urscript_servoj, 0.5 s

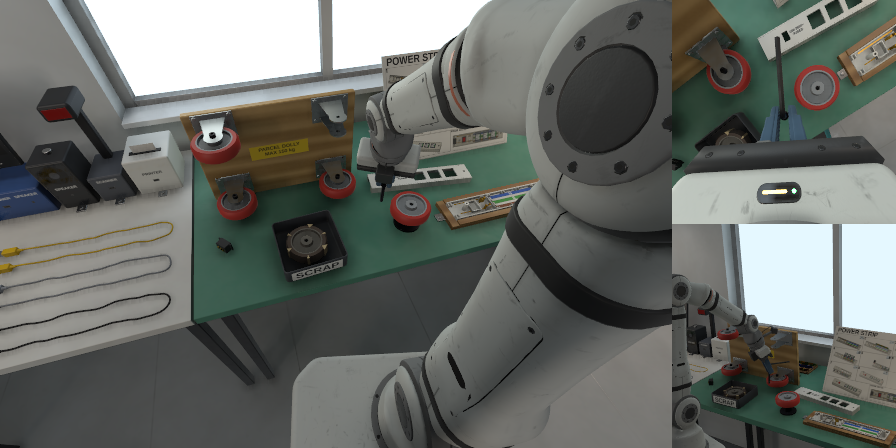R joints -6 0 128 -15 33 34, 485 16 170, 34 -10 -93, -28 -96 0, 12. Torso joints 408. Camera -1 146 633, 62 -3 -78, -5 -100 0
servoj([-0.1096, -0.0032, 2.2426, -0.2574, 0.5780, 0.5905])
rq_move(228)
set_torso([0.408])

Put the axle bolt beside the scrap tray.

servoj([-0.4786, 0.0255, 2.3320, -0.4566, 0.4814, 0.9331])
rq_move(255)
